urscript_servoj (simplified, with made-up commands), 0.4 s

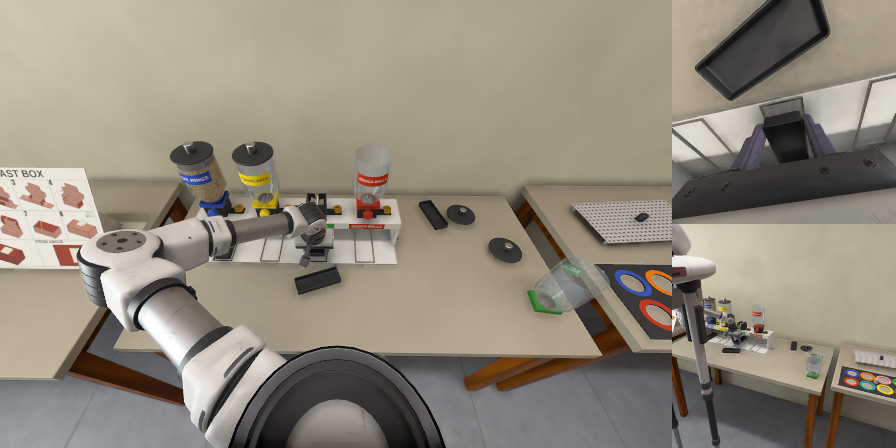R joints -62 92 115 111 111 57 123, 731 67 52, 26 -1 -97, 0 100 0, 52. Torso joints 661. Base. Head 1 49. Camera 248 1 730, 66 1 -75, 1 -100 0
servoj([-1.0737, 1.5987, 2.0027, 1.9420, 1.9446, 1.0015, 2.1410])
rq_move(135)
set_torso([0.661])
set_base([0.000, 0.000, 0.0000])
set_head([0.0092, 0.8483])

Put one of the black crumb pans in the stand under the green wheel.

servoj([-1.0850, 1.5689, 2.0364, 1.9563, 2.0745, 0.9639, 2.0737])
rq_move(144)
